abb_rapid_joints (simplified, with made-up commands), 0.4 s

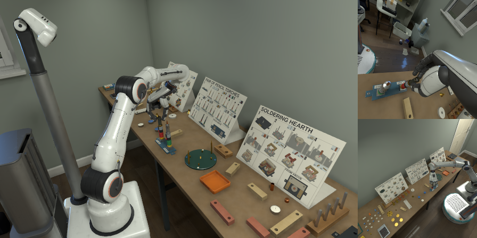R joints -46 36 68 0 108 -149, 384 507 166, 1 1 -100, -90 43 0, 25, tips 21 43 176, 34 89 178, 9 89 178, -14 57 94, -31 55 84. Torso joints 457. Base. Camera 153 -734 827, 24 85 -48, 95 -30 -7
MoveAbsJ [-45.8,36.1,67.9,0.1,108.4,-148.6], v10, fine, tool0;
g_MoveTo 25.2;
Set_thumb [21.5,42.9,176.4];
Set_index [33.5,89.5,177.9];
Set_middle [8.5,89.3,178.2];
Set_ring [-13.8,56.9,93.7];
Set_little [-30.5,55.2,84.5];
Set_torso [457.1];
Set_base [0.0,0.0,0.0];

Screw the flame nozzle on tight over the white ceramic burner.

MoveAbsJ [-45.8,36.4,67.4,-0.1,108.8,-148.4], v10, fine, tool0;
g_MoveTo 20.2;
Set_thumb [21.5,46.9,176.4];
Set_index [33.5,85.5,177.9];
Set_middle [8.5,83.3,178.2];
Set_ring [-13.8,56.9,93.8];
Set_little [-30.2,55.3,84.5];
Set_base [0.2,-0.1,0.0];
